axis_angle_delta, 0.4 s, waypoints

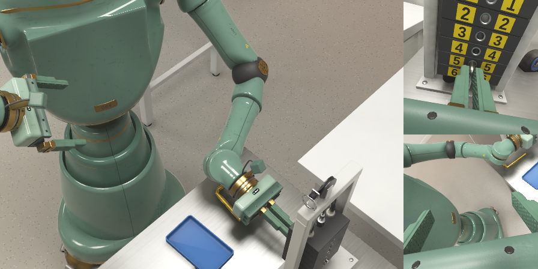R 407 -113 377, -20 75 -64, 94 -5 -35, 110. L 653 254 72, 93 35 -14, 35 -94 0, 7. Camera 1137 -163 1230, -55 24 -80, 40 92 0

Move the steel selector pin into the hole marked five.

right position: 0.0 0.0 0.0
left position: 1.4 0.7 0.1; rotation: -0.07 0.18 0.98 0.4; gripper: 0.0
